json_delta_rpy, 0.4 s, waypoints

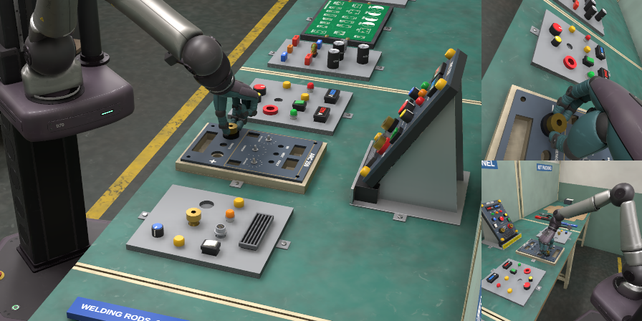R 473 234 50, 0 0 -100, -35 94 0, 21, tips 14 29 124, 24 65 125, 6 64 125, -10 40 64, -21 39 58. Base. Camera 1744 -599 870, -71 48 -51, 56 83 0

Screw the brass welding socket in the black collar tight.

{"arm": {"position": {"x": -1.2, "y": -0.8, "z": 0.1}, "rotation": {"roll": 0.4, "pitch": 0.1, "yaw": -54.9}, "grip": 0.05, "thumb": {"thumb_x": 3.9, "thumb_y": 22.2, "thumb_z": -7.1}, "index": {"index_x": -1.0, "index_y": -10.5, "index_z": -3.1}, "middle": {"middle_x": -1.1, "middle_y": -10.5, "middle_z": -4.4}, "ring": {"ring_x": 0.1, "ring_y": -0.4, "ring_z": -3.9}, "little": {"little_x": 1.1, "little_y": 1.0, "little_z": -3.2}}}
